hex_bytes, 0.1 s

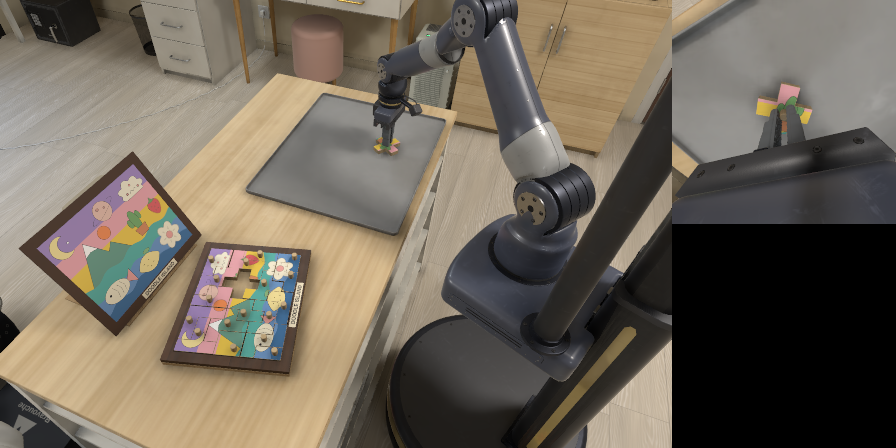R 146 811 1105, 0 100 -1, -48 0 -88, 11. Base. Camera 1645, 0 72 69, 100 0 0

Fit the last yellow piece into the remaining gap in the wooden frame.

7FC80F76F7FC80B81BFF1800800800
